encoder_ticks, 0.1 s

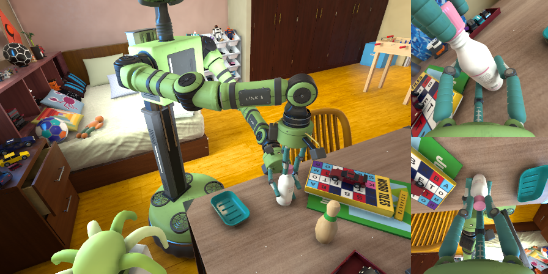R joints 83 6 -66 31 66 -96 -152, 638 -135 144, 0 0 -100, -9 -100 0, 25. L joints 42 1 -54 56 -124 11 -24, 652 -134 50, 67 -69 -27, -72 -69 0, 61. Torso joints 670. Camera 774 -629 557, -57 63 -53, 78 62 -9
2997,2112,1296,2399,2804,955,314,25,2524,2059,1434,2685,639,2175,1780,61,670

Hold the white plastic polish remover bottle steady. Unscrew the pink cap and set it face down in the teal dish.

3001,2110,1297,2396,2805,952,307,9,2525,2058,1431,2682,643,2171,1778,53,670
